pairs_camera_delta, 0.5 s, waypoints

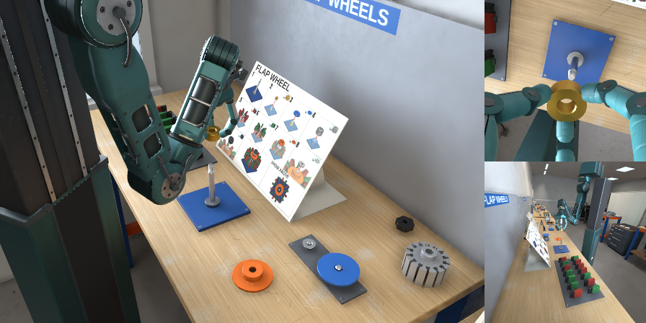R -72 -77 1060, -6 76 65, 23 65 -73, 33, tips 0 -24 152, 23 13 152, -21 12 152. Base. Camera 765, 0 -83 -56

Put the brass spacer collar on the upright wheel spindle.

position x=-8 y=+108 z=+70 rotation rx=-5.5 ry=+0.7 rz=-4.3 grip=-15 thumb thumb_x=+0 thumb_y=+21 thumb_z=-10 index index_x=-26 index_y=-14 index_z=-15 middle middle_x=+26 middle_y=-15 middle_z=-16 | base forward=+0 left=+0 turn_left=+0.0
